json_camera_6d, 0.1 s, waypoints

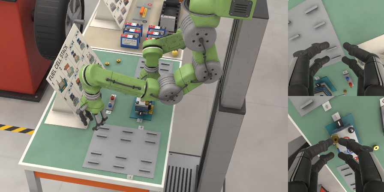R 23 -1 1767, -5 74 67, -83 -40 38, 9, tips 18 -12 147, 18 12 147, -18 12 147, -18 -12 147. L -210 110 1628, -7 74 67, -83 -42 37, 28, tips 18 22 147, 18 -22 147, -18 -22 147, -18 22 146. Base. Camera 1296, 5 -74 -67
{"right": {"position": [0.023, -0.001, 1.767], "rotation": [-0.553, 0.543, -0.632, -0.832, -0.401, 0.383], "gripper": 0.009, "thumb": [0.018, -0.012, 0.147], "index": [0.018, 0.012, 0.147], "middle": [-0.018, 0.012, 0.147], "ring": [-0.018, -0.012, 0.147]}, "left": {"position": [-0.210, 0.110, 1.628], "rotation": [-0.556, 0.525, -0.645, -0.828, -0.418, 0.373], "gripper": 0.028, "thumb": [0.018, 0.022, 0.147], "index": [0.018, -0.022, 0.147], "middle": [-0.018, -0.022, 0.147], "ring": [-0.018, 0.022, 0.146]}, "base": [0.000, 0.000, 0.000]}

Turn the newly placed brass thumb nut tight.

{"right": {"position": [0.019, -0.003, 1.768], "rotation": [-0.332, 0.624, -0.708, -0.942, -0.258, 0.215], "gripper": 0.009, "thumb": [0.018, -0.013, 0.147], "index": [0.018, 0.012, 0.147], "middle": [-0.018, 0.012, 0.146], "ring": [-0.018, -0.012, 0.146]}, "left": {"position": [-0.210, 0.111, 1.628], "rotation": [-0.555, 0.524, -0.646, -0.828, -0.419, 0.372], "gripper": 0.029, "thumb": [0.018, 0.022, 0.147], "index": [0.018, -0.022, 0.147], "middle": [-0.018, -0.022, 0.146], "ring": [-0.018, 0.022, 0.146]}, "base": [0.000, 0.000, 0.000]}
